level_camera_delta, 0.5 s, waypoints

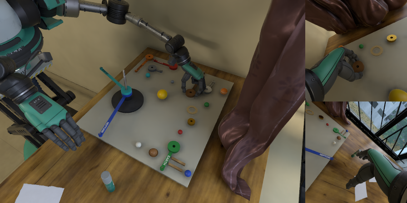R -248 470 317, 0 100 0, 86 0 -50, 96, tips 15 -12 123, 21 106 124, 4 106 125, -13 107 122, -28 104 102. L 171 616 625, -6 99 -15, -94 0 34, 40, tips 15 -18 125, 23 -73 126, 6 -73 126, -10 -40 66, -22 -39 59. Base. Camera 641, 0 74 68, 100 0 0

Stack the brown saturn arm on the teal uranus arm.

R500500500 L500498500500500501481t502476494i499512497m500508497r500500495l501500497 B500500500
